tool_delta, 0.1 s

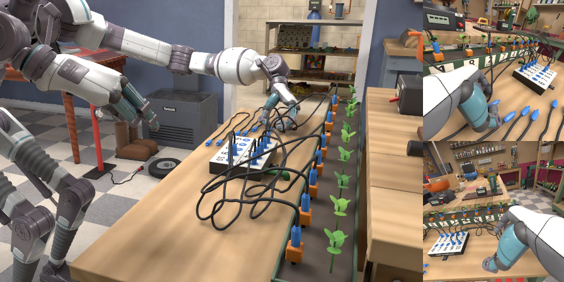R -148 214 662, 39 76 52, 81 -1 -59, 50, tips 21 9 154, 21 106 155, 9 55 93. L 192 398 1116, -47 76 -45, -69 0 73, 16, tips 24 -33 133, 26 -84 136, 9 -54 93. Base. Camera 409, 0 37 93, 100 0 0

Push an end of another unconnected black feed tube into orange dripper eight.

R500500500500500500499t501500500m500500499 L495501509500500500500t500500500i500501500m500500500 B500500500
